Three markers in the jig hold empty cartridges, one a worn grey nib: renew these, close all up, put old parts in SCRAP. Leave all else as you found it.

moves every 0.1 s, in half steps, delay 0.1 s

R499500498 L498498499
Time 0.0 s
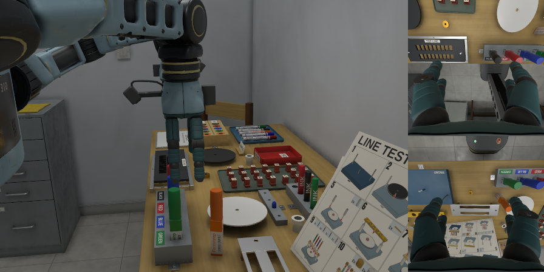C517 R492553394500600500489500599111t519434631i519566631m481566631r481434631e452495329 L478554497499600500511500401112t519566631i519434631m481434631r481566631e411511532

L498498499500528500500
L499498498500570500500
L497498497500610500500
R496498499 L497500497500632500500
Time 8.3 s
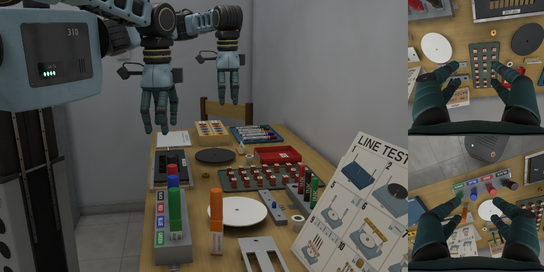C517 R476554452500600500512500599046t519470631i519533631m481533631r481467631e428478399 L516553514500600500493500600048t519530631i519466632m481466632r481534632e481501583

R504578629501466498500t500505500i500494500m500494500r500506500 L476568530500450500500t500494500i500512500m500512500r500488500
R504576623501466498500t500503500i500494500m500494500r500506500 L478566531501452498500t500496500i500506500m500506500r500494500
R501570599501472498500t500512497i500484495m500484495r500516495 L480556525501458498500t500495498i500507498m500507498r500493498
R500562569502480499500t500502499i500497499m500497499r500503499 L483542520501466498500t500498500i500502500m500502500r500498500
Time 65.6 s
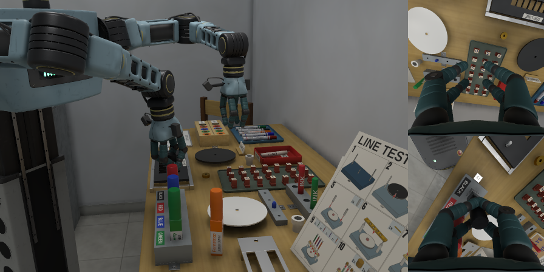C517 R477587478509599510569487572000t519500627i519506632m481505632r481499626e439506409 L521568511500600500472500596026t519521631i519479631m481480631r481520631e485501578

R498502501491500508500
R498500501491500510500
R499500502491500510500
R498502501491500510500
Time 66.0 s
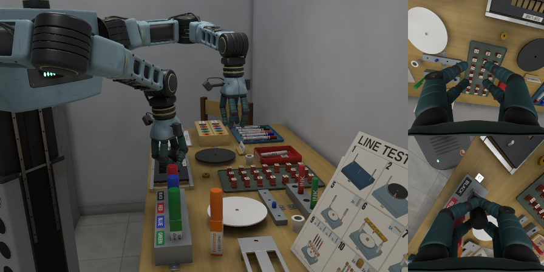C517 R477587478506600506569492572000t519500627i519506632m481505632r481499626e440506412 L521568511500600500472500596026t519521631i519479631m481480631r481520631e485501578

R498502501491500508500
R498502501491508508500
R498502499494546506500
R498502499497592503500
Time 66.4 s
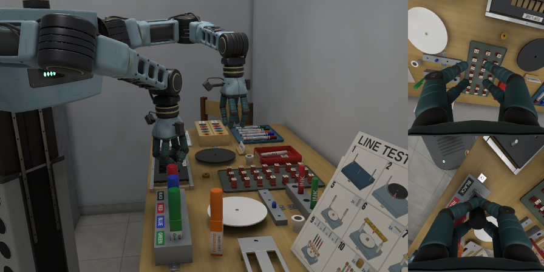C517 R477588478501600501571498571000t519500627i519506632m481505632r481499626e441507415 L521568511500600500472500596026t519521631i519479631m481480631r481520631e485501578

R498502499499628502500
R498502499500648500500
R498502499500654500500
R496502499500658500500
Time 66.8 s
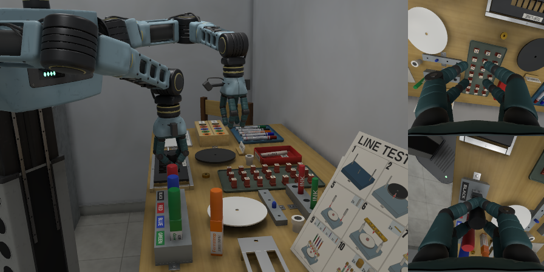C517 R477588478500600500599500515000t519500627i519506632m481505632r481499626e441506416 L521568511500600500472500596026t519521631i519479631m481480631r481520631e485501578

R497502497500658500500
R497502497502660501500
R499502498502660501500
R496502499500660500500e501494502
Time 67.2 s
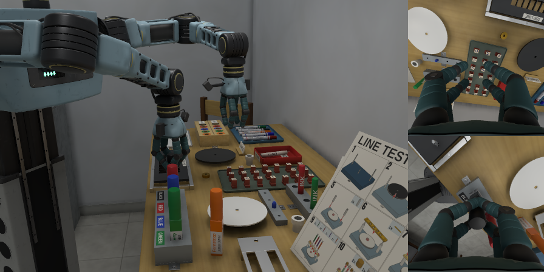C517 R477588478500600500578500437000t519500627i519506632m481505632r481499626e441506416 L521568511500600500472500596026t519521631i519479631m481480631r481520631e485501578

R496500499500660500500
R496500499500658500500
R496500499500658500500
R496500499502658501500
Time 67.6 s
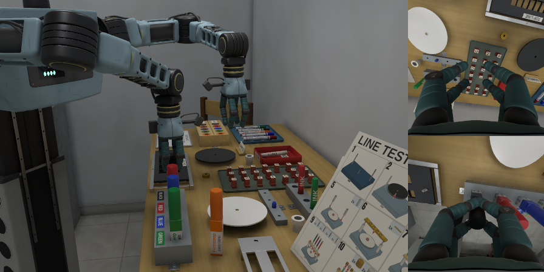C517 R477588478500600500506500400000t519500627i519506632m481505632r481499626e441505416 L521568511500600500472500596026t519521631i519479631m481480631r481520631e485501578

R496500499502660501500e502492507
R498500499500660500500
R498500499500660500500
R498502499500658500500
